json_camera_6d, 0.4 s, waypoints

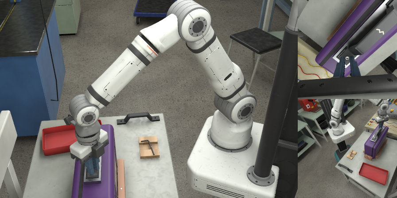R -171 212 1108, 2 81 58, 61 -47 64, 12. Base. Camera 1793, -2 -81 -59
{"arm": {"position": [-0.171, 0.212, 1.108], "rotation": [-0.790, -0.346, 0.507, 0.613, -0.469, 0.635], "gripper": 0.012}, "base": [0.000, 0.000, 0.000]}

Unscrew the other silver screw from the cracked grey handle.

{"arm": {"position": [-0.176, 0.214, 1.106], "rotation": [0.011, -0.587, 0.810, 1.000, -0.010, -0.021], "gripper": 0.012}, "base": [0.000, 0.000, -0.001]}
